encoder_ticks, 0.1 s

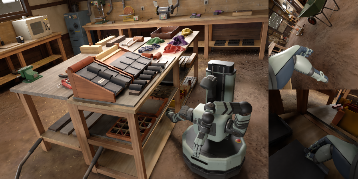R joints -25 36 -48 48 13 52 -129, -195 -781 102, 40 -35 -85, -84 -52 -18, 7, tips 14 24 104, 18 44 106, 2 42 104, -11 40 102. L joints 158 15 53 81 67 -33 -26, 517 118 592, 0 0 -100, -100 0 0, 81, tips 13 10 103, 18 -89 104, 3 -89 105, -11 -90 102. Torso joints 53. Base. Camera 1405 542 1516, -63 -63 -44, -65 75 -14
1758,2456,1504,2590,2200,2645,577,7,14,24,104,18,44,106,2,42,104,-11,40,102,3840,2215,2655,2971,2807,1669,1750,81,13,10,103,18,-89,104,3,-89,105,-11,-90,102,53,0,0,2048

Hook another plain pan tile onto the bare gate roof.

1769,2428,1555,2674,2263,2710,576,0,17,63,82,16,19,91,4,34,99,-9,34,99,3840,2216,2655,2973,2806,1670,1750,81,13,10,103,18,-89,104,3,-89,105,-11,-90,102,53,0,0,2048
